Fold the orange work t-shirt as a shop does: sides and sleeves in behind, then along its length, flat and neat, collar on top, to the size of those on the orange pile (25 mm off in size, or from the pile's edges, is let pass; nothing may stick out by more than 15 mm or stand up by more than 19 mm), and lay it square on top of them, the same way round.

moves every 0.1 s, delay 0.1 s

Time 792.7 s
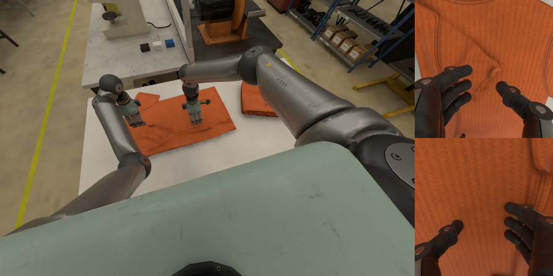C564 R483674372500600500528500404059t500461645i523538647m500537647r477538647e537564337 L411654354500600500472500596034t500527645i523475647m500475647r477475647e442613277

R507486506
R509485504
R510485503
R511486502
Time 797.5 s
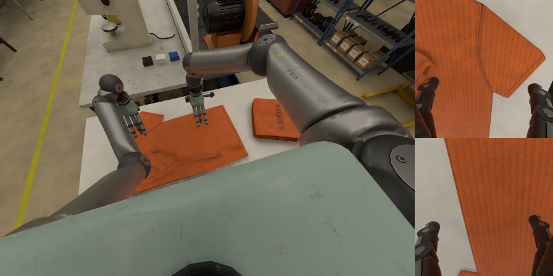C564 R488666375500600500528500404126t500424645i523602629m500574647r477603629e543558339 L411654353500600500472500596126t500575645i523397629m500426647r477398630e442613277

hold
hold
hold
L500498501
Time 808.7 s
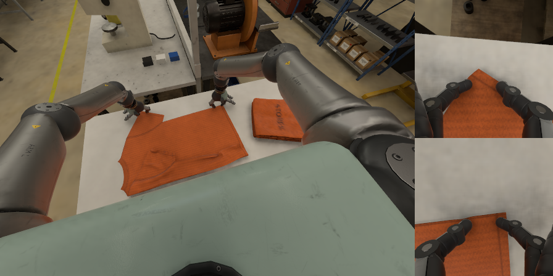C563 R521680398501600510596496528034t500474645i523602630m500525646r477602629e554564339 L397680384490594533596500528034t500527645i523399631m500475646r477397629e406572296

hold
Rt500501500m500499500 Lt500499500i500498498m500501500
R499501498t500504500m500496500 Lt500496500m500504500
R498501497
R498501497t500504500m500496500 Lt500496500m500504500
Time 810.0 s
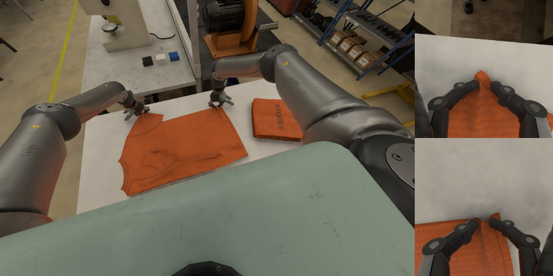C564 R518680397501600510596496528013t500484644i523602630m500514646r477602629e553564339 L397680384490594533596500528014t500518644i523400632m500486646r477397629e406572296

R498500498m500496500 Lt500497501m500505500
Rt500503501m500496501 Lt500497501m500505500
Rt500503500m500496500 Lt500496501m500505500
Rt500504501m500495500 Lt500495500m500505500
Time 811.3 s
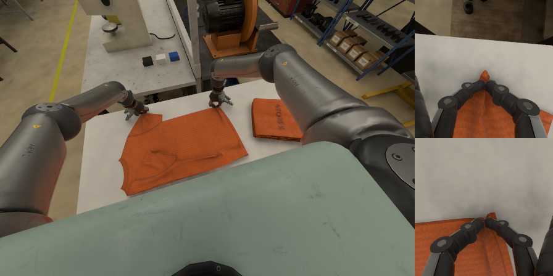C563 R517680397501600510596496528000t500491646i523599633m500508647r477599632e552564339 L397680384490594533596500528000t500511645i523404635m500495648r477402633e406572296

R501494497500500503500i500494505r500493505 L501488492i500505503r500507505
R502490496501500503500i500494504r500493504 L503483490501500500500i500504503r500507504
R503488494502500503500i500494504r500493504 L504481487i500506504r500505504
R503488492502500502500r500493504 L504480484502500501500r500506504
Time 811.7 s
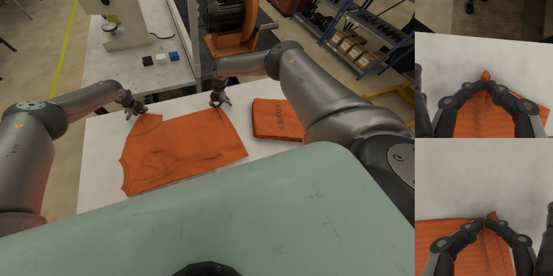C564 R518678395498599510596499528000t500491645i523590639m500508647r477590638e560561339 L398675381490594533596500528000t500511645i523410639m500495648r477411640e398566292

R503490491503500502500i500496502r500494504 L505481483502500501500i500501501r500506504
R502490491504500502500r500494503 L506482482502500500500i500500499r500503501
R503489490504500501500i500497501r500494503 L506481481503500500500i500499499
R504489489504500501500i500496502r500494503 L506480480503500501500r500500499
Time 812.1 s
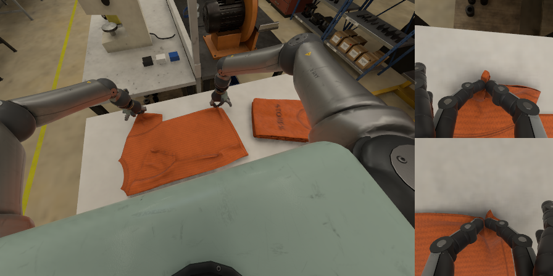C564 R519673392495599515596500528000t500491645i523585642m500508647r477583643e568557339 L400667374489592537596500528000t500511645i523414642m500495648r477417643e387559286

R504489488505500502500i500495502 L506480479502500501500i500504502r500504502
R504489487505500502500i500495502 L507480479502500500500r500506503
R504489488504500501500i500496502 L507480478502500500500
R504489489504500501500 L507480479502500501500i500503502
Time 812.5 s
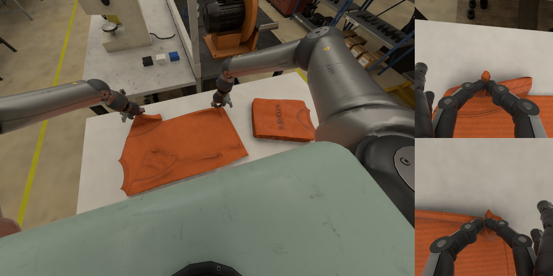C564 R520669388494597522596500528000t500491645i523580644m500508647r477578645e575554338 L402660367488591540596500528000t500511645i523417643m500495648r477419644e381555281

R504490488504500502500 L506481479502500501500i500503501
R504491487504500502500 L506481479502500500500
R504491488504500501500i500499500 L507482478502500500500i500501500
R504492488505500501500 L507482478i500502501
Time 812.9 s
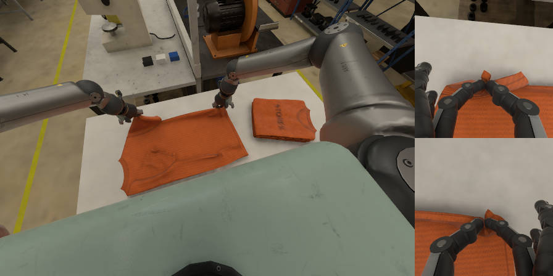C564 R521665383491596527596501528000t500491645i523578645m500508647r477578645e583551337 L405652358487590543596500528000t500511645i523421645m500495648r477422645e374550274

R504493488505500501500 L507484478501500501500
R504494488504500501500 L507486479502500501500
R504494488504500501500 L507488479
R504495489504500501500 L506490480501500500500
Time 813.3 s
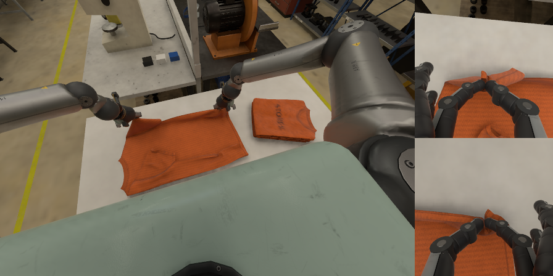C563 R523662379490594534596500528000t500491645i523577645m500508647r477578645e588550335 L408645349486588545596500528000t500511645i523422645m500495648r477422645e370547269

R503495490504500502500 L506492481502500500500
R503496490503500502500 L506493482502500501500
R503497491503500501500 L505495484
L504497490
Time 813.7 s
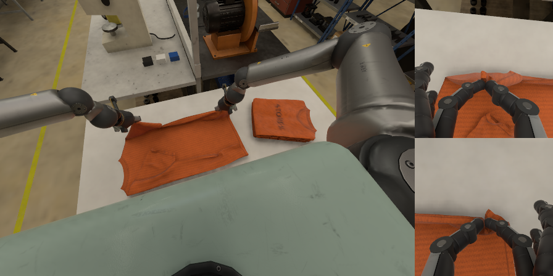C563 R524660374488591539596500528000t500491645i523577645m500508647r477578645e593550333 L410641341486587548596500528000t500511645i523422645m500495648r477422645e368546264

hold
L500499499
hold
hold
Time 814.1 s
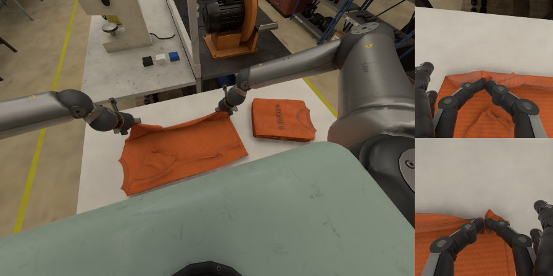C563 R524660374488591540596500528000t500491645i523577645m500508647r477578645e594550333 L411640339485587548596501528000t500511645i523422645m500495648r477422645e367546264

hold
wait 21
L500499500
R500499501 L500499501 B498500500
R500499503 L499499502e501499503 B496500500
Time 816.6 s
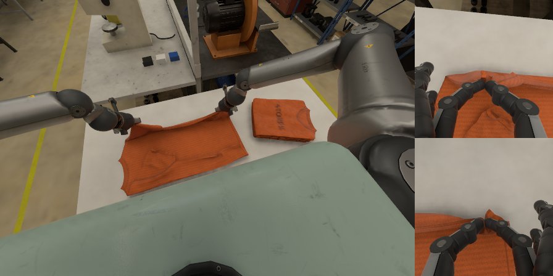C563 R524660373488591540596500528000t500491645i523577645m500508647r477578645e594550333 L411640339485587547596501528000t500511645i523422645m500495648r477422645e367546264

R499499503 L499499503e502498504 B495500500
R498498504 L499499504e502499505 B494500500
R498499506 L499499506e502501505 B493500500
R498499508 L498499508e503501504 B491500500
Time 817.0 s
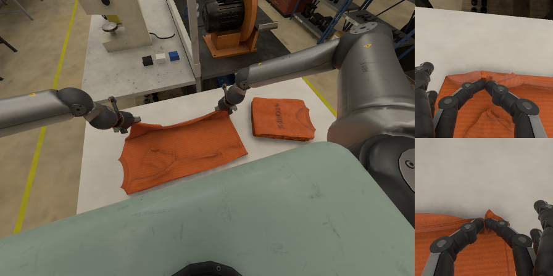C563 R524660375488591540596500528000t500491645i523577645m500508647r477578645e593550333 L410640341485587547596501528000t500511645i523422645m500495648r477422645e368545265

R497499508 L498499509501500500500e503499505 B490500500
R497499509 L497499509e503499505 B489500500
R498499509 L497499509 B488500500
R497499511 L497498511 B487500500
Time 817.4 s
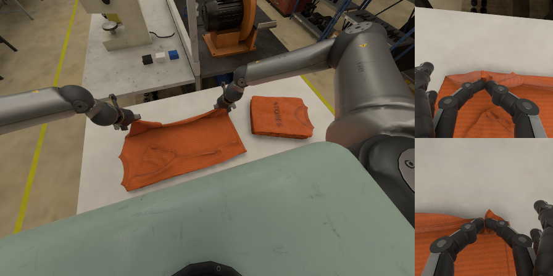C563 R522660379488591540596500528000t500491645i523577645m500508647r477578645e591550334 L409641345485587548596500528000t500511645i523422645m500495648r477422645e369545266

R496499512 L497499512 B486500500
R496499513 L496499513 B486500500
R496499514 L496499514 B485500500
R496499514 L496499514 B484500500
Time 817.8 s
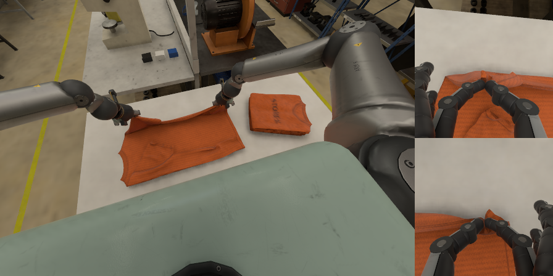C563 R521660385488591540596500528000t500491645i523577645m500508647r477578645e588550335 L408641351486586548596500528000t500511645i523422645m500495648r477422645e370545268

R496499514 L496499514 B483500500
R496498514 L496499513 B483500500
R495498515 L495499514 B483500501
R495499514 L495499515 B484500501
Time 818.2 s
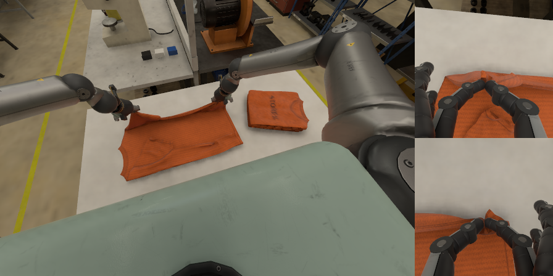C564 R519660392488591540596500528000t500491645i523577645m500508647r477578645e584551336 L406641357486587548596500528000t500511645i523422645m500495648r477422645e372545271

R496500515 L495499516 B483500500
R496499515 L496499515 B483500500
R496498514 L497498514 B484500500
R496498514 L496498513 B484500500
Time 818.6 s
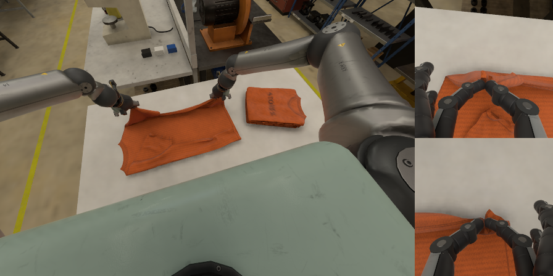C564 R517660400488591540596500528000t500491645i523577645m500508647r477578645e579552337 L404641365486587548596500528000t500510645i523422645m500495648r477422645e375546274

R496499514 L496499513 B484500500
R496499512 L496499513 B486500500
R496499511 L496498512 B487500500
R496499511 L497499511 B487500500
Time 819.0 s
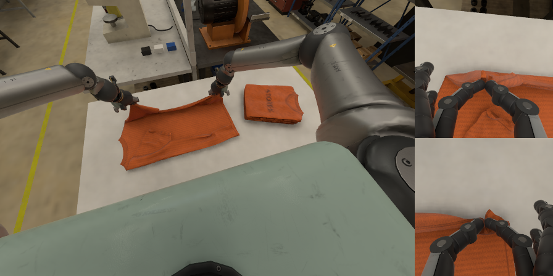C563 R515660405488591540596500528000t500491645i523577645m500508647r477578645e575553339 L402640371486586548596500528000t500510645i523422645m500495648r477422645e377546278

R497499510 L497500510 B488500500
R498498508 L497499508 B489500500
R498498508 L498499507 B490500500
R497499507 L499499507 B492500500
